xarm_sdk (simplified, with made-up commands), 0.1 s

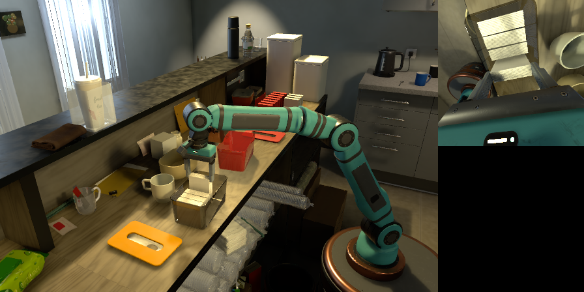R 821 350 152, 0 0 -100, 97 -23 0, 81. Base. Camera 553 1386 774, 17 -89 -43, -98 -18 -2
arm.set_servo_cartesian([821.2, 349.8, 152.4, 180.0, 0.1, 76.9])
arm.set_gripper_position(629)
base.move(0.0, 0.0, 0.0)

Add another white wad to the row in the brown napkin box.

arm.set_servo_cartesian([821.5, 350.9, 120.5, 179.9, 0.2, 76.9])
arm.set_gripper_position(621)
base.move(0.0, 0.1, 0.0)
